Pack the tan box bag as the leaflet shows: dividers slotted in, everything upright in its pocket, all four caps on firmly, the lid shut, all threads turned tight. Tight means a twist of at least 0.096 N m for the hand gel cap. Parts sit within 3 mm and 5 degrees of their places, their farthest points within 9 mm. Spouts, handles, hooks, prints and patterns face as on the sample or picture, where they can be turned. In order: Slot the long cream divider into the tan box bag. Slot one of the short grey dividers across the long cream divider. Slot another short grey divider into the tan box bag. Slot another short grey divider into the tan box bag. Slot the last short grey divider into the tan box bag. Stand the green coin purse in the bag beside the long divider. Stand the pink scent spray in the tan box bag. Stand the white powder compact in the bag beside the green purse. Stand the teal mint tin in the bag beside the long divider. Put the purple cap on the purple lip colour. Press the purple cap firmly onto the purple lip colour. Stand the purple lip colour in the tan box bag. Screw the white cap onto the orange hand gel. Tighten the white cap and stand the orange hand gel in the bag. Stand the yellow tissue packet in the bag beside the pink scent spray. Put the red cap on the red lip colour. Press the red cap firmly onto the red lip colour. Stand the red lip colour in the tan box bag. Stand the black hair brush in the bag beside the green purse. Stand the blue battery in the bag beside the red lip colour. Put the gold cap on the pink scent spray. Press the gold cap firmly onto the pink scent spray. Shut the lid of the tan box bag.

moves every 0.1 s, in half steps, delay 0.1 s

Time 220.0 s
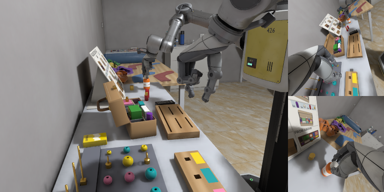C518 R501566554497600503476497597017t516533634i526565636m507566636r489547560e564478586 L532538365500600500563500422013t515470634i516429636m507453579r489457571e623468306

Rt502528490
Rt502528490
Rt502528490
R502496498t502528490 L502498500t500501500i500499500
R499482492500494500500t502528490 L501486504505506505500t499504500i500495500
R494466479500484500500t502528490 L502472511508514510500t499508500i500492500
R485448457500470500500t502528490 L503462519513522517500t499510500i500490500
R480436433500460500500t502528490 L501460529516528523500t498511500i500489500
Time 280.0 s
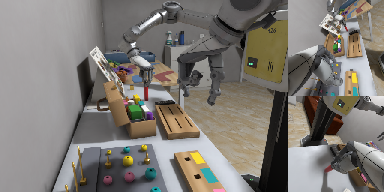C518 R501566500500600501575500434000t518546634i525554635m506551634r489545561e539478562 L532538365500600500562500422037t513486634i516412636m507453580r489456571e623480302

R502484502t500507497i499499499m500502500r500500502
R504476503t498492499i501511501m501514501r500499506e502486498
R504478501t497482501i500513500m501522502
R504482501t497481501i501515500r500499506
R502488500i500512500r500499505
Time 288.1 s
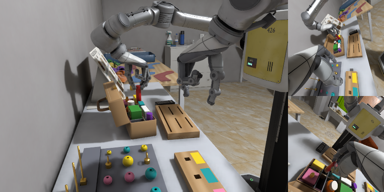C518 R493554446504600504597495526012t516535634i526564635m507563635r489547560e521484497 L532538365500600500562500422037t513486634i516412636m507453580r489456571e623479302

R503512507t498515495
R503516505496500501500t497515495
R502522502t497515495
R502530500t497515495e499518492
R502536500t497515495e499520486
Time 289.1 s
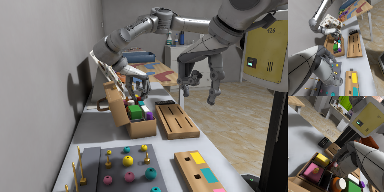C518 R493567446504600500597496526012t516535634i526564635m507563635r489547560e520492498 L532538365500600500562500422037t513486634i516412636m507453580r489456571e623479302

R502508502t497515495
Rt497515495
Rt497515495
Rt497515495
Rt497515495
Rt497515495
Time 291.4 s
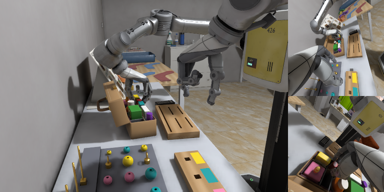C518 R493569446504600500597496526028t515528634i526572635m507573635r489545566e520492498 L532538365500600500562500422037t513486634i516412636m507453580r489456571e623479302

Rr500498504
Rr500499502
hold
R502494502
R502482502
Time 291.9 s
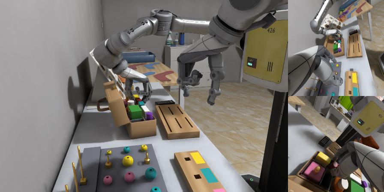C518 R493569446504600500597496526027t515529634i526572635m507573635r489543571e520492498 L532538365500600500562500422037t513486634i516412636m507453580r489456571e623479302

R502470502
R504466503
R504472503
R502484502
hold
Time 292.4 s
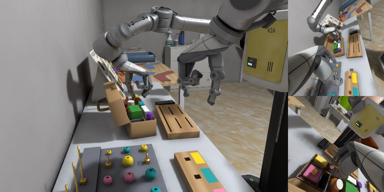C518 R493562446503600500597497526027t515529634i526572635m507573635r489543571e520489499 L532538365500600500562500422037t513486634i516412636m507453580r489456571e623479302

hold
hold
Ri500501500
Rt499493502i499509502m499493496
Rt497480503i497524503m498478479
Rt495469500i496533500m499475460
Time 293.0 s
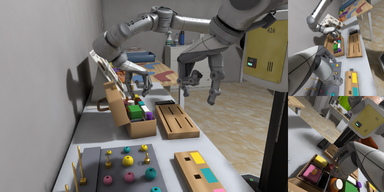C518 R493562446504600500597496526036t513521636i525583638m506562628r489543571e520489499 L532538365500600500562500422037t513486634i516412636m507453580r489456571e623479302

Rt496469497i493529497m501485456
Ri493516496m501497473
Rm501499488
Ri498502499m500500494
hold
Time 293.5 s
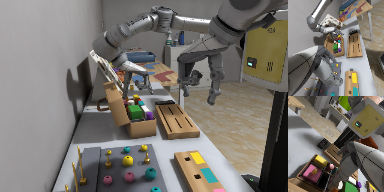C518 R493562446504600500597496526071t509490633i517610635m507546583r489543571e520489499 L532538365500600500562500422037t513486634i516412636m507453580r489456571e623479302

R503494505500502500500t501504500i500498500
R507482507500512498500t501508500i499495500
R512472512503522496500t502510501i500493500e501484514
R519470520503534494500t502510500i500495499e501478529
R526476525503540492500t502510500i500496498e502480545
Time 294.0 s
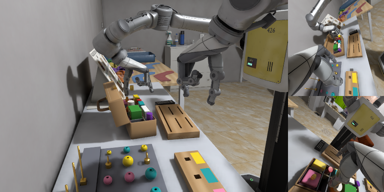C518 R495558448506600501599494511056t510501634i516600636m506547580r489543571e520485504 L532538364500600500562500422037t513486634i516412636m507453580r489456571e623479302

R533484532506544491500t502511500i500495499e502486557
R538490537508546491500t502510500i500492500e505490572
R542498540508548491500t501505500i500490500e505508586
R543502542508548491500t501504500i500495500e507524597
R543506544508548491500t501503500i500496500e510534599
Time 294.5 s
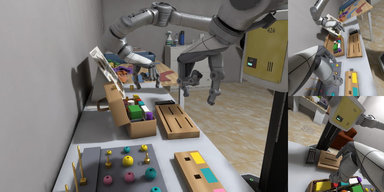C518 R505556457514599504595488470038t512513634i516589635m506547580r489543571e522484525 L532538365500600500562500422037t513486634i516412636m507453580r489456571e623479302

R545510545508548491500i500496500e517528597
R545514543510546492500
R545516543511546494500t500501500i500496500m500500499
R545520543511546494500t500497500i500499500m501500500
R545524543511546494500t500501500m501500500
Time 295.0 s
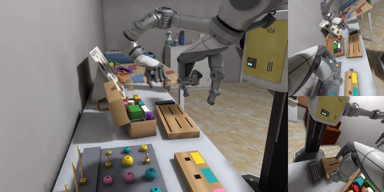C518 R515559467521598506575488435033t513516634i516584636m506547580r489543571e527485544 L532538365500600500562500422037t513486634i516412636m507453580r489456571e623479302

R543528540512546492500t500501500i500501500m500500501e532488559
R540530540514546492500m499500500
R536532535513544494500
R533534530513540496500
R526532523513536496500
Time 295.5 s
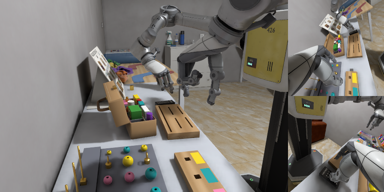C518 R526568477530595507539495408033t513516634i516585635m506547580r489543571e537482562 L532538365500600500562500422037t513486634i516412636m507453580r489456571e623479302

R517532517511530496500e510494512
R510530512509522497500
R507526507506514499500
hold
hold
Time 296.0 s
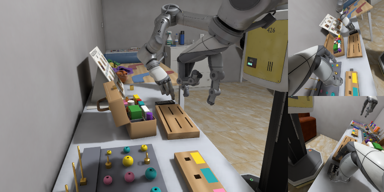C518 R529575480534594509522501402033t513516634i516585635m506547580r489543571e539481564 L532538365500600500562500422037t513486634i516412636m507453580r489456571e623479302

R502498500
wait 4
R500500500
hold
hold
R502498500
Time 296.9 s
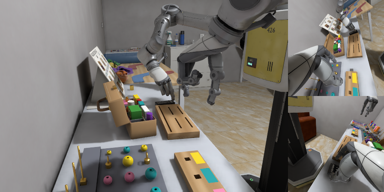C518 R529575480533594509522501402033t513516634i516585635m506547580r489543571e539481563 L532538365500600500562500422037t513486634i516412636m507453580r489456571e623479302

hold
R502500500
R502514500
R502532500500502502500
R502538502
R502536502e488516488
R502524500e490510488
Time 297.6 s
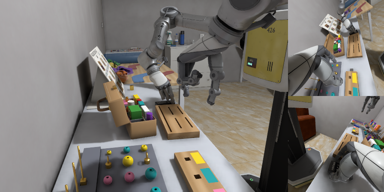C518 R529583480533594508521501402033t513516634i516585635m506547580r489543571e537485562 L532538365500600500562500422037t513486634i516412636m507453580r489456571e623479302

Re493508493
hold
R502500500502500500500i499500500
Rt500503500i499495500
Rt501507500i500492500
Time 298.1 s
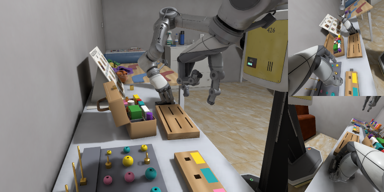C518 R529584480533594509521502402031t513517634i516582636m506547580r489543571e536485561 L532538365500600500562500422037t513486634i516412636m507453580r489456571e623479302

Rt501509500i500495500
Rt501509501i500494500
Rt500499500i500497500
Rt500503499i501491498m500500499r500500499
Rt500509498i501486497m501500496r500500497
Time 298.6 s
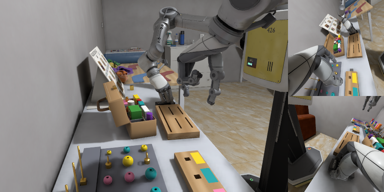C518 R529584480533594509521502402023t514522634i517576636m506547580r489543571e536485561 L532538365500600500562500422037t513486634i516412636m507453580r489456571e623479302

Rt501513497i502487497
Rt501515497i501486497m500500497r500500497
Rt501516497m500500497r500500497
R502488502t501515497m500500497r500500497
R502476502t501515497i502486497m500500497r500500497
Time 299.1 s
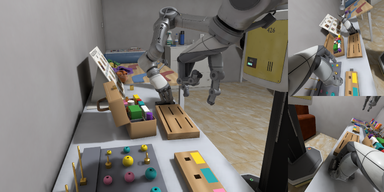C518 R529584480533594509521502402021t514523634i516574635m507547574r489544566e536485561 L532538365500600500562500422037t513486634i516412636m507453580r489456571e623479302

R502468500t501515497m500500497r500501497
R502470500t501515497m500500497r500501497
R502478500t501515497m500500497r500501497
Rt501515497m500501497r500501498
R502498502t501515497
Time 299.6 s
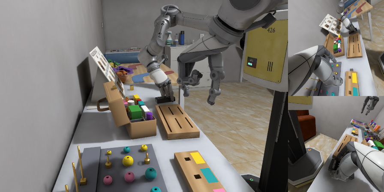C518 R529578480533594509521502402021t514524634i516574635m507547569r489545561e538482563 L532538365500600500562500422037t513486634i516412636m507453580r489456571e623479302

Rt501515497m500501499r500502499
Rt501515497m500501499
Rt501515497
Rt501515497
R500492502498494502500t501515497
R497486506498484502500t501515497
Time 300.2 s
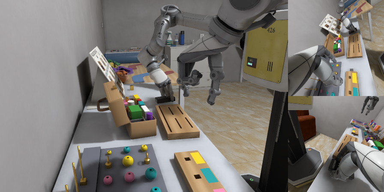C518 R529577480532594509523501403022t514524634i516574635m507549567r489547560e538482563 L532538365500600500562500422037t513486634i516412636m507453580r489456571e623479302

R494484511497474504500t501515497e492502488
R491488517497466504500t501515497
R486494522497460504500t501515497
R483500525499456504500t501515497
R483506527499456504500t501515497e479512472
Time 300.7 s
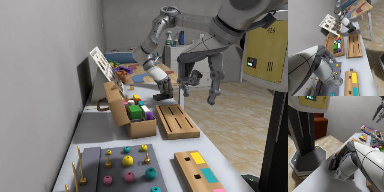C518 R525575485525595516552500414022t514524634i516574635m507549567r489547560e536485560 L532538365500600500562500422037t513486634i516412636m507453580r489456571e623479302

R483510525500458502500t501515497e477516469
R486512520502462500500t501515497e479518472
R491514517502468500500t501515497e481516472
R494514511502476500500t501515497e484516477
R497514506502482500500t501515497e487516481
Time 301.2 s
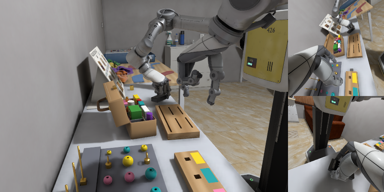C518 R521579490519596523576501435022t514524634i516574635m507549567r489547560e531488554 L532538365500600500562500422037t513486634i516412636m507453580r489456571e623479302

R499510504t501515497e490510486
R502502502500496502500t500515497
Rt500515497
Rt500515497
Rt500515497
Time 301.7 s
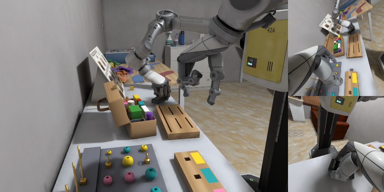C518 R521580490517596524579502438022t514523634i516574635m507549567r489547560e531489553 L532538365500600500562500422037t513486634i516412636m507453580r489456571e623479302

Rt500515497
R502500500t500515497
R502506500t500515497
R502514502502500500500t500515497
R502518502t500515497
R502516502t500515497
R502508500t500515497
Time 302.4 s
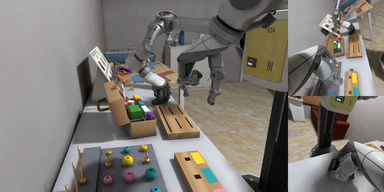C518 R521583490517595525579502438022t514523634i516574635m507549567r489547560e530491552 L532538365500600500562500422037t513486634i516412636m507453580r489456571e623479302

R502502500t500515497
Rt500515497
Rt500515497
R502498502t500515497
Rt500515497
Rt500513497i502488497
Rt500505499i501495499
Rt500499500i499500500
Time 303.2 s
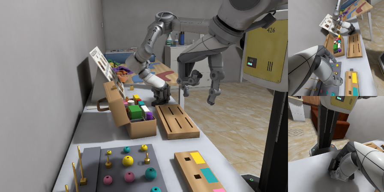C518 R521584490517595525579502438022t514523634i517575636m507549567r489547560e530491552 L532538365500600500562500422037t513486634i516412636m507453580r489456571e623479302

Ri500501500
Ri500501500
Rt500499500
Rt500498500i500502500
Rt499495500i500507500m500499503r500499502
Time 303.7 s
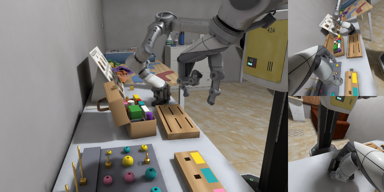C518 R521584490517595525579502438025t514521634i516577636m507549567r489547560e530491552 L532538365500600500562500422037t513486634i516412636m507453580r489456571e623479302

Rt499496500i500506500m500499507r500498506
Rt500499500m500498508r500497507
Rm500499508r500498507
Rr500499505
Rt500501500m500501504
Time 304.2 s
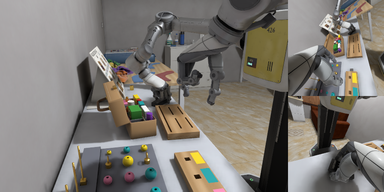C518 R521584490517595525579502438030t513518634i516583636m507546577r489544569e530491552 L532538365500600500562500422037t513486634i516412636m507453580r489456571e623479302

Rr500500502
hold
L502498502t500501500i500501500
R502484502 L499488516505496497500t500498500i500503500
R502462502 L493476537509492494500t500499500m500500499
R501446504499506504500e512466510 L488480569512488490500t500502500i500501500m500501500
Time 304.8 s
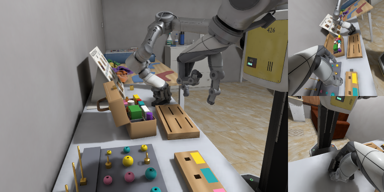C518 R521582490517595525579502438030t513519634i516583636m507547580r489544571e530489553 L532537367502600502564501423036t513486634i516414636m507453580r489456571e621479302

R498440510499512506500e521458520 L480494598514486488500t500499500
R494432523499524508500e537454543 L477508614516486489500t500499500i500503500
R489424537498536512500e555452565 L476518620516486489500t500501500i500501500
R487420550497544516500e570450574 L478526622514488488500t500499500
R485420560497546516500 L478528622512488490500t500498500i500499500
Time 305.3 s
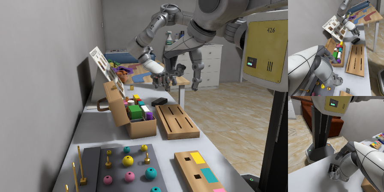C518 R519565495514597521564507423030t513519634i516583636m507547580r489544571e543476567 L526538394512598516573502432035t513486634i516416636m507453580r489456571e599483307

R482424564496546513500 L478532620512488490500i500499500
R480428565496546513500 L479536618512490490500
R480432567496548511500 L477538616512490490500e398548557
R479436569496548511500 L477540614512490492500e406550560
R480444567494546511500 L479542614512490492500
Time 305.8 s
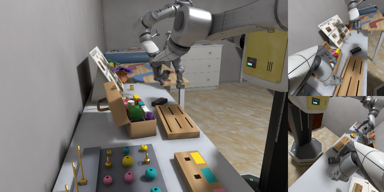C518 R513546512509599512525509404030t513519634i516583636m507547580r489544571e566470585 L520547425520594526579500439033t513484634i516415636m507453580r489456571e572494320

R482450566494546511500 L479544614510490492500
R483458562494546509500 L477548614508492491500
R484468556494546509500 L478550612507494493500
R488484545495542507500 L480554608507494497500
R492498533495536507500 L481558604e447568592
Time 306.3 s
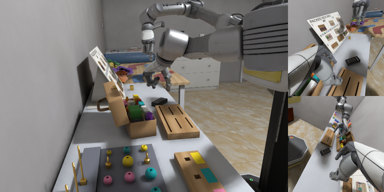C518 R508535529503600503482504402030t513519634i516583636m507547580r489544571e584472595 L514559455526590534583497444033t513484634i516415636m507453580r489456571e552511342

R496510522495526505500 L483556592502498500500
R500516512497518504500 L486554579
R501512504500510502500 L490550553
R502504498 L494542531
L498526512
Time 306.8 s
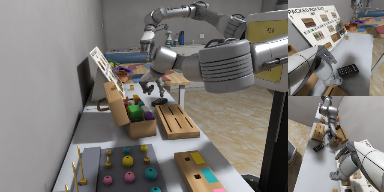C518 R506538533501600500464500407030t513519634i516583636m507547580r489544571e589474597 L511572475526590535583497445033t513484634i516415636m507453580r489456571e545521357

R503498496500500500500 L502512502
hold
L502498498
hold
hold
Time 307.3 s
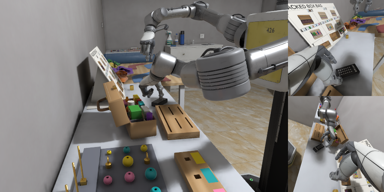C518 R506538533501600500464500407030t513519634i516583636m507547580r489544571e589474597 L510575477526590536584498445033t513484634i516415636m507453580r489456571e545525359

hold
hold
hold
R503498496 L503498496
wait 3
L502518498
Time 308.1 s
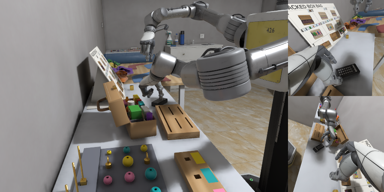C518 R506538533501600500464500407030t513519634i516583636m507547580r489544571e589474597 L510575477526590536584498445033t513484634i516415636m507453580r489456571e545525359

L505538497502502500500
L505544497
L501536496
L502520498
hold
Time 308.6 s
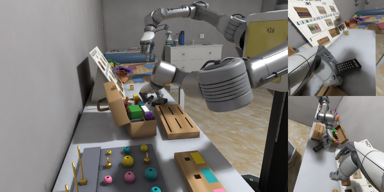C518 R506538533501600500464500407030t513519634i516583636m507547580r489544571e589474597 L510584477526590536583498444033t513484634i516415636m507453580r489456571e547532359

hold
Li500502500
Lt501496500i500505500
Lt501493500i500509500
Lt502490500i500507500
Lt501491500i500506500
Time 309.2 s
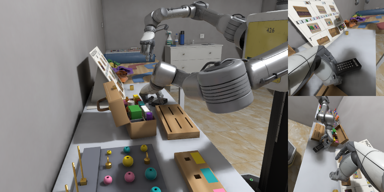C518 R506538533501600500464500407030t513519634i516583636m507547580r489544571e589474597 L511584477526590536583498445025t514479634i516422636m507453580r489456571e547532359

Lt500501500i500502500
Lt500500499i501506499m500499499r500500499
Lm500500497r500500498
Lt500495499i500506499m500500497r500500497
Li500504499m500500497r500500497
